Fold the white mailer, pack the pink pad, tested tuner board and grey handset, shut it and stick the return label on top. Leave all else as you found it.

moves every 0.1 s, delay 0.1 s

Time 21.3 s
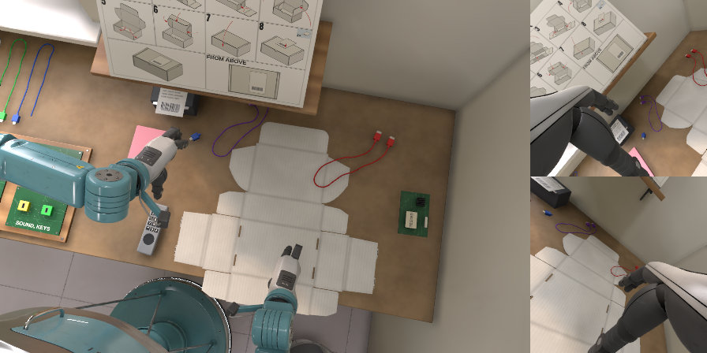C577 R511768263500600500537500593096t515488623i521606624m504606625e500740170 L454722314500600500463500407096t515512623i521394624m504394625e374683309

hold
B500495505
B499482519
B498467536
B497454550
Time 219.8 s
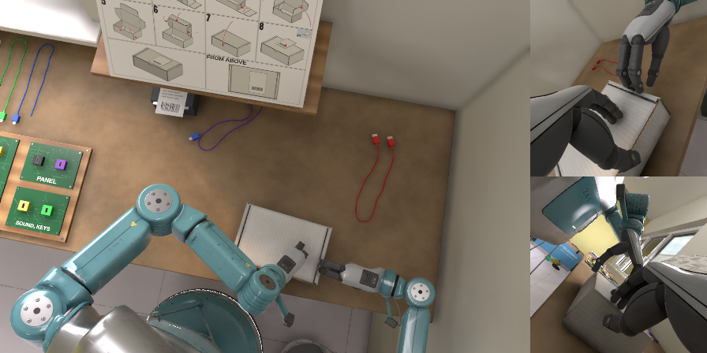C577 R541797265441578522426437525022t515528625i521566625m504565625e568766186 L516794267498600492437493422056t515488624i521417625m504417624e444750297

R509492501496503496500m500508499 L497489504t500489500i500512500m500511501e498491506
R515486506494507493500 L494483511500501501500t500496500i500505500m500505500e494481513
R520488512489513488500i500501500m499504501 L488484522499502501500t500498500i500504500m500505500e485476520
R524493519485518484500 L483487531499504502500t500498500i500502500e474481524
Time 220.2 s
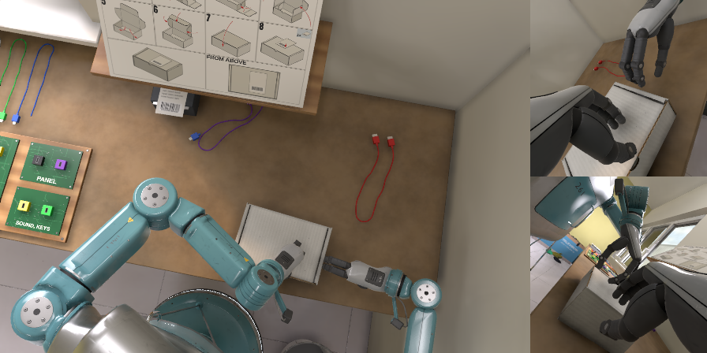C577 R546794267449583521424445534039t515520625i521575626m505573625e570763185 L514789270497600491436491423034t515478624i521430625m504428625e443746299

R525497524482520481500 L477491541499504503500t500499500i500501500m500501500e465489525
R526499527482521480500 L474494547498505503500t501491498i500507499m500503499e458493524
R526503532482522480500 L472496550498505503500t500501500i500501500m500501500e454499521
R524507536482522480500 L471497552498506503500t500494499i500504499m500503499e453501517
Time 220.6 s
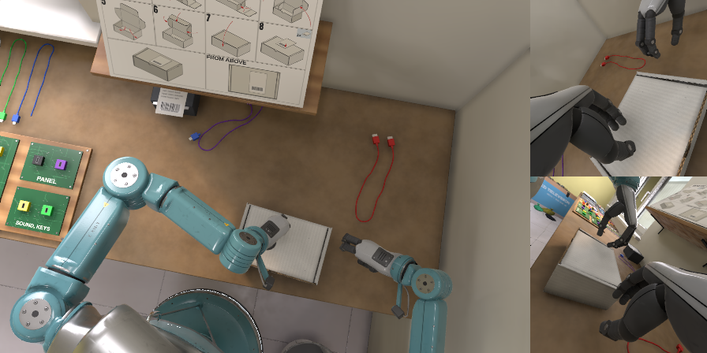C577 R558793277479597508428479566040t515519625i521575626m504575625e574755189 L504785287493599489432487428025t516473623i521434625m504431625e429740309

R523512541483521481500 L469501552498506503500t499502501i500497500m500499500e454500514
R521516543485519483500 L469503552498505503500t500501501e456497511
R517520537488515486500 L467506549499504502500i500497501m500499501e458498507
R513521529492510490500 L465510547499504502500e459500504
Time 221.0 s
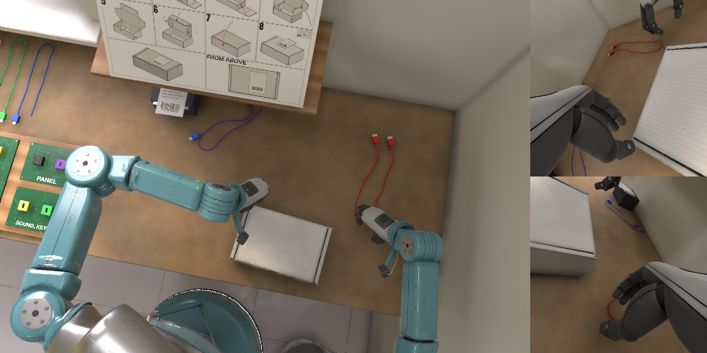C577 R568798293503599487450513585040t515519625i521575626m504575625e573751207 L491785309488598487427482434028t515474624i521432625m504431625e409740315

R507519518495505494500 L463515545499504502500e461502501
R502516509 L464517545499504502500
R500516504 L464517544499503502500
R500518501 L464518543499503502500
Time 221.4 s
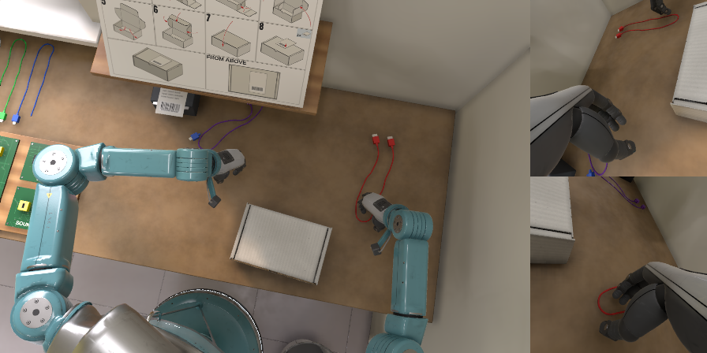C577 R571806299510597480457522587040t515519625i521575626m504575625e568751219 L475792328484598486424479438028t515475625i521432626m504431626e393740316

R500516500 L467519541499503502500
R500512500 L471520538499503502500
R498506500 L477520531
R495503501 L483521525500501501500
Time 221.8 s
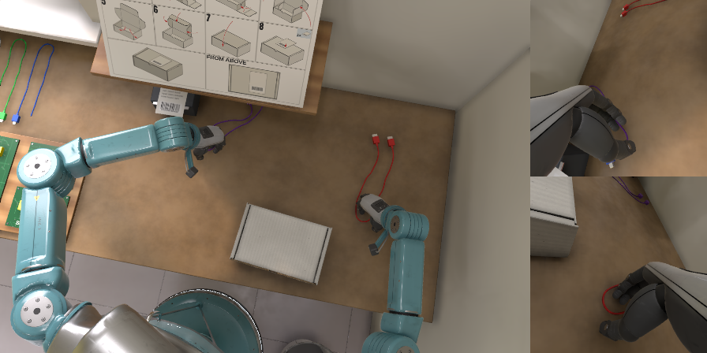C577 R571811300510598480457522587040t515519625i521575626m504575625e566754220 L462799345481597485422476442028t515475625i521432626m504431626e384742314

R490502503 L490517517
R485502506 L496514510
R482501508 L499515504e502503500
R480501510 L500518501
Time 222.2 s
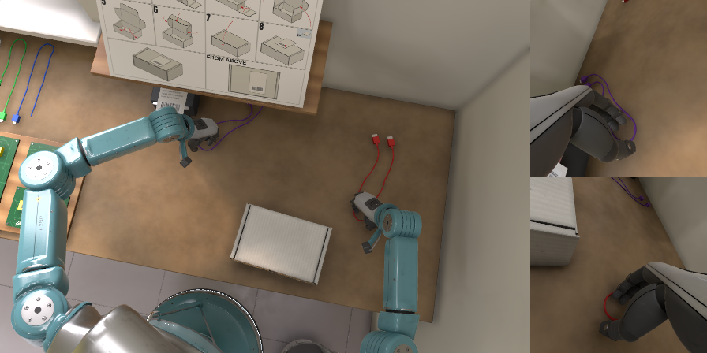C577 R567812301510598480457522587039t515519625i521573625m504575625e566755221 L458806351481597485422476443028t515475625i521432626m504431626e383745314

R478501513i501502500 L500516500
R478501515i501503500 L501511500
R479501517 L506506498
R480501519 L513504495i500499500
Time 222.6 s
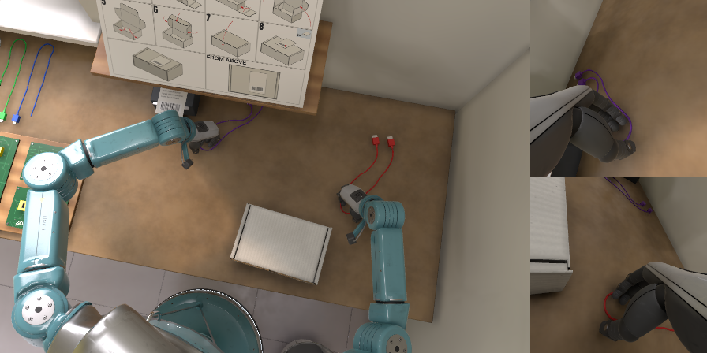C577 R558812307510598480457522587040t515519625i521574625m504574625e563756225 L458812351481597485422476442028t515475625i521433625m504432626e384747313

R480501520i500503501 L519503492
R480501521 L522502491i500496501
R481501521 L523502491i500495501m500498500
R482501522 L521502492
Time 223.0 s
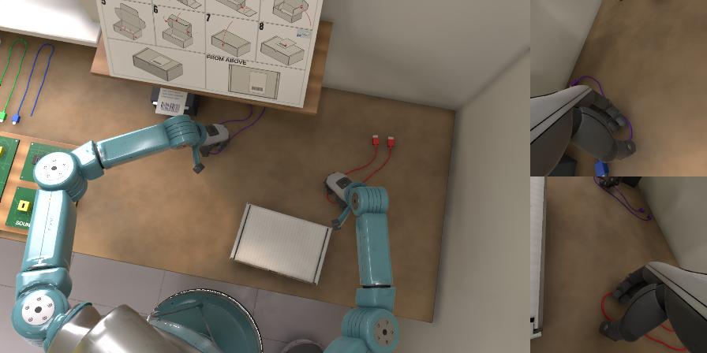C577 R549812315509598480457522587040t515519625i521573625m504574625e557755233 L466812348481597486422476442026t515475625i521434625m504433625e389748314

R483501522i500504500 L511500495i501494501m500498500
R485501520 L500496498
R493499511 L493487499i501494501
R502496502 L491479498i500499500
